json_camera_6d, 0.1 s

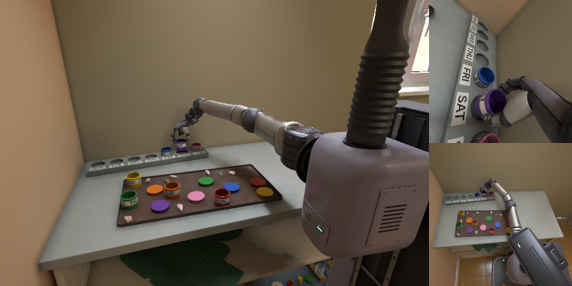R -158 -6 1125, 0 94 35, -95 -11 28, 45, tips 13 10 105, 20 67 105, 5 67 105, -8 36 47. Base. Camera 461, 0 -94 -35
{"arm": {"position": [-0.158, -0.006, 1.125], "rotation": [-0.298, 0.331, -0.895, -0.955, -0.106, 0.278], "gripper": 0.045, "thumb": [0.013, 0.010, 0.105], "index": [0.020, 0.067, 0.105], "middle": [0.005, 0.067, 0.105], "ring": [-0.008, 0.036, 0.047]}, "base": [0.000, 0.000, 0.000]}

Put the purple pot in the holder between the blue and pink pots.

{"arm": {"position": [-0.157, 0.014, 1.133], "rotation": [-0.298, 0.330, -0.896, -0.955, -0.107, 0.278], "gripper": 0.030, "thumb": [0.013, 0.022, 0.104], "index": [0.020, 0.061, 0.105], "middle": [0.005, 0.061, 0.104], "ring": [-0.008, 0.036, 0.047]}, "base": [0.000, 0.000, 0.000]}
